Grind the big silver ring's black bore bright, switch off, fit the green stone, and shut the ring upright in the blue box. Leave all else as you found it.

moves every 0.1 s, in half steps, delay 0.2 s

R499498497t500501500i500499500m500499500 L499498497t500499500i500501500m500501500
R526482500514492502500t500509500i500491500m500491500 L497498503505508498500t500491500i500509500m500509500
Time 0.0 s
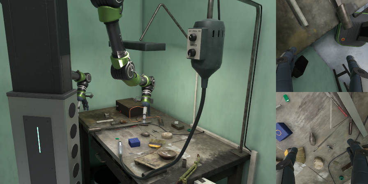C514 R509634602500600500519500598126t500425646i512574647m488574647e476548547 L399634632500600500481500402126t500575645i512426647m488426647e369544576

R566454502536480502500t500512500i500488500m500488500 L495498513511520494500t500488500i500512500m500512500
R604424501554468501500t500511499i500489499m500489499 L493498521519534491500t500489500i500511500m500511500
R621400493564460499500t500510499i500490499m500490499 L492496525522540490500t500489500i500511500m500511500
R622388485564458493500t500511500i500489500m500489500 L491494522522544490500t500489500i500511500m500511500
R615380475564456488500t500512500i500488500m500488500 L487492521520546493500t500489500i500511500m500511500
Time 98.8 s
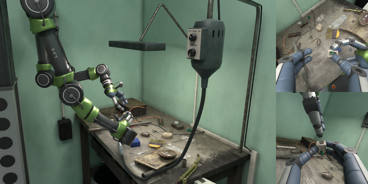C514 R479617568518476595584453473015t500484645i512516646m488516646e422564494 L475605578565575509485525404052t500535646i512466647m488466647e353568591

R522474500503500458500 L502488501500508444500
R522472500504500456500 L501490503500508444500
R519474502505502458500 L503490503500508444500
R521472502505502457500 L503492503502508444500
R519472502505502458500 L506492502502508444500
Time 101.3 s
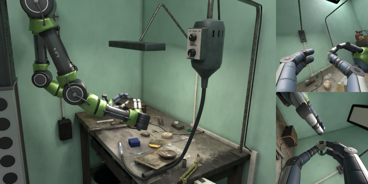C514 R493601569490464593511407465015t500484645i512516646m488516646e426563494 L478596579593464493506535406038t500527644i512472646m488472646e348567590

R484550522479518508500 L491548551476500551500
R485556524476522510500 L502556557470500559500
R485558526476522510500 L506556557472498562500
R485558526475522509500 L507554555471496564500
R483558525475522509500 L508552553473494564500
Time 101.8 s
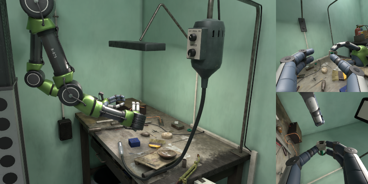C514 R491608573500474597512404474015t500484645i512516646m488516646e419565494 L473604586599490496498523403042t500530646i512471646m488471647e343566587

R483558525475522509500 L506552553473492564500
R483558525475522509500 L504550552474492567500
R485558526475522509500 L501550553475490568500
R485558526475522509500 L499548554477486570500
R485558526476522511500 L496548555478484573500
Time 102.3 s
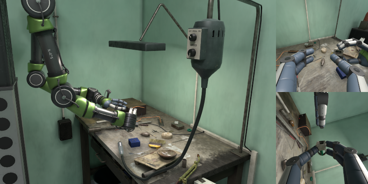C514 R488621578516491598515402489015t500484645i512516646m488516646e411567494 L474615597594533497496502400043t500531646i512471646m488471647e348567587

R485558526476522510500 L492546555479480576500
R485558526476522510500t500529486i500472485 L488542554480478578500
R484558528475520509500 L484538554483474580500
R484558528475520509500 L480534552485472581500
R484558528475520509500 L475528548487470581500
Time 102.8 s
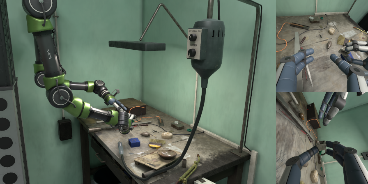C514 R486633583530509595521402503016t500484645i512516646m488516646e408567494 L473626608567574498510488401043t500531646i512471646m488471647e358568591

R485558526475522509500 L472520545490468580500
R486556527475522509500 L470510539492468579500
R486554527476520510500 L470504535494468576500
R490538519484516506500 L477498523496476555500
L486496513499486532500
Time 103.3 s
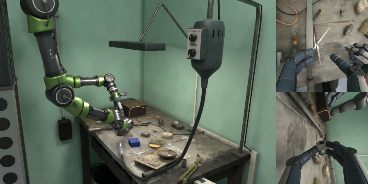C514 R484646589542528586529406516016t500483645i512516646m488516646e409566498 L467632617519598500536493407043t500531646i512471646m488471647e374566598

hold
R498500499497500501500 L496498498
hold
hold
R500498500500500500500
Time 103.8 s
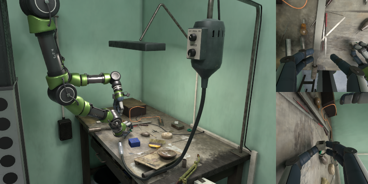C514 R483650591546533582532407520016t500483645i512516646m488516646e410566499 L464631620500600500544500410043t500531646i512471646m488471647e378565600

hold
hold
hold
L499500497
hold
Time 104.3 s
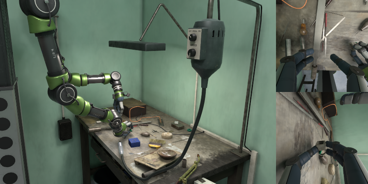C514 R483650591546534582532407520016t500483645i512516646m488516646e410566500 L465631620500600500544500410043t500531646i512471646m488471647e378565600

hold
hold
R497502501491494490500
R497504503482488477500
R496508505470484468500 L498498499
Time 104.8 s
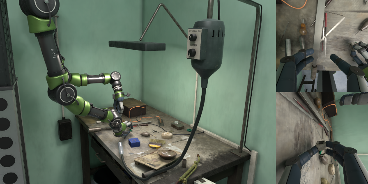C514 R483650591546534582532407520016t500483645i512516646m488516646e410566500 L465632619500600500544500410043t500531646i512471646m488471647e378565600

R496510505466482464500
R497510507464480463500
R497508507464478461500
R495508507466478462500
R493508506469480461500
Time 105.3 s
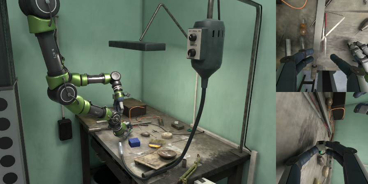C514 R482652592544540580508409541016t500483645i512516646m488516646e410566501 L465632619500600500544500410043t500531646i512471646m488471647e378565600

R491508505473480460500
R491508505475480461500
R492508503476480464500
R494506504476482464500
R494504504477482466500
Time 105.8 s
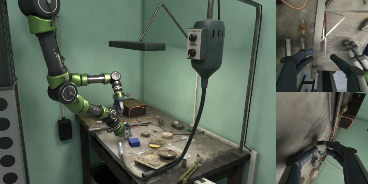C514 R481654593544544578481420557016t500483645i512516646m488516646e409566503 L465632619500600500544500410043t500531646i512471646m488471647e378565600

R493502506478484469500
R492500503481486472500
R492498503484488476500
R496498500490490483500
hold
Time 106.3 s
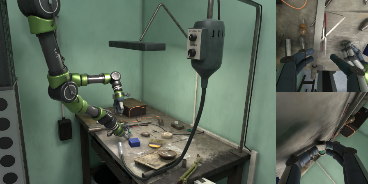C514 R480655594545546576456438564016t500483645i512516646m488516646e409565506 L465632619500600500544500410043t500531646i512471646m488471647e378565600

hold
hold
hold
R505496498
R512494497
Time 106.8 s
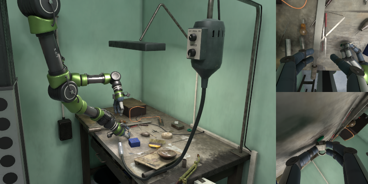C514 R480655594545546576450443565016t500483645i512516646m488516646e409565506 L465632619500600500544500410043t500531646i512471646m488471647e378565600

R519484495
R524474495
R526458496
R522446494501502503500
R514452493516510518500
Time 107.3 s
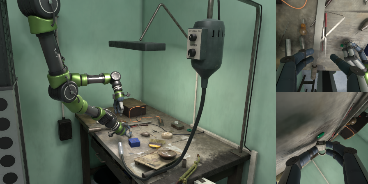C514 R483653594545546576450442565016t500483645i512516646m488516646e409565505 L465632619500600500544500410043t500531646i512471646m488471647e378565600

R503464488533518536500
R494478484548524551500
R490480483554526558500
R484482480557528559500
R483480478558528557500 L499500497501504498500
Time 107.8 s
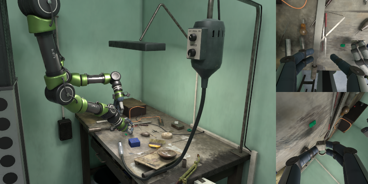C514 R485645592544542579469424557016t500483645i512516646m488516646e406567499 L465632619500600500544500410043t500531646i512471646m488471647e378565600

R480480476558528557500 L501506492509526495500
R481478474559528556500 L504514484518550493500
R479478474561528556500 L509520480524570489500
R479476474562530554500 L511522479527580488500
R478476471562530553500 L513520479528584486500
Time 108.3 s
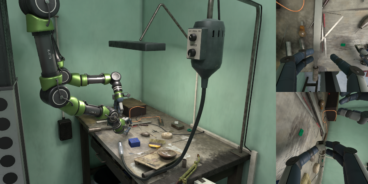C514 R482641588546528584512404525016t500483645i512516646m488516646e402567492 L465633618503600505530504405043t500531646i512471646m488471647e379565600

R478474471562530553500 L516518478526586485500
R477472468563530551500 L516516478525586487500
R477470468565530552500 L518514477523586488500
R477470466566530550500 L518512477523586488500
R478468465567530548500 L518512477523586488500
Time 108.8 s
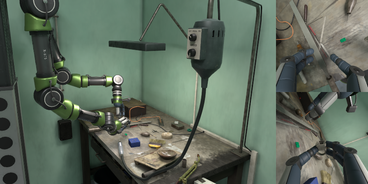C514 R477636582557511582547414479016t500483645i512516646m488516646e397568488 L469637615519597517474522406043t500531646i512471646m488471647e381564598

R479468463567530548500 L518512477522586490500
R480468461567530546500 L518510477522586490500
R479470456568530544500 L518508477521586492500
R481470453567530542500 L516508478520586493500
R483472449567532542500 L516506478519588495500
